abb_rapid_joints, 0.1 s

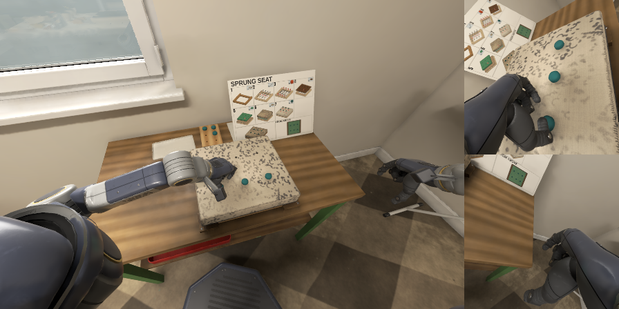R joints 90 73 -77 107 71 -70 9, 446 -392 165, 0 1 -100, 100 7 0, 54, tips 15 0 124, 15 94 125, 6 44 75, -10 41 66, -21 39 59. L joints 61 58 -98 124 38 -68 32, 403 101 87, 4 -2 -100, -85 52 -4, 16, tips 16 -26 103, 17 -70 108, 7 -44 74, -10 -40 66, -21 -39 59. Torso joints 514. Base. Head 11 50. Camera 105 14 611, 63 13 -76, 19 -98 0
T_ROB_R: MoveAbsJ [90.3,72.8,-77.2,106.5,71.4,-70.0,8.6], vmax, fine, tool0;
T_ROB_R: g_MoveTo 54.5;
T_ROB_R: Set_thumb [14.7,-0.5,124.2];
T_ROB_R: Set_index [14.9,94.4,125.1];
T_ROB_R: Set_middle [6.2,43.5,74.5];
T_ROB_R: Set_ring [-9.5,40.7,66.0];
T_ROB_R: Set_little [-21.3,39.4,59.4];
T_ROB_L: MoveAbsJ [61.2,57.9,-97.8,124.4,38.4,-67.9,32.4], vmax, fine, tool0;
T_ROB_L: g_MoveTo 15.8;
T_ROB_L: Set_thumb [15.7,-25.9,103.5];
T_ROB_L: Set_index [16.8,-70.0,108.0];
T_ROB_L: Set_middle [6.6,-43.5,74.2];
T_ROB_L: Set_ring [-9.9,-40.4,65.9];
T_ROB_L: Set_little [-21.2,-39.4,59.3];
Set_torso [513.9];
Set_base [0.0,0.0,0.0];
Set_head [11.2,49.8];

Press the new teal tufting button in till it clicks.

T_ROB_R: MoveAbsJ [90.3,73.0,-77.1,106.6,71.6,-70.1,8.7], vmax, fine, tool0;
T_ROB_R: g_MoveTo 54.4;
T_ROB_R: Set_index [14.9,94.6,125.1];
T_ROB_R: Set_middle [6.2,43.5,74.6];
T_ROB_R: Set_ring [-9.6,40.4,65.4];
T_ROB_R: Set_little [-20.9,39.4,58.6];
T_ROB_L: MoveAbsJ [61.5,58.4,-97.0,125.2,39.1,-68.2,32.7], vmax, fine, tool0;
T_ROB_L: g_MoveTo 20.7;
T_ROB_L: Set_thumb [18.7,-20.9,110.5];
T_ROB_L: Set_index [16.5,-70.0,107.9];
T_ROB_L: Set_middle [6.6,-43.5,74.3];
T_ROB_L: Set_ring [-9.9,-40.4,65.7];
T_ROB_L: Set_little [-21.7,-39.4,59.3];
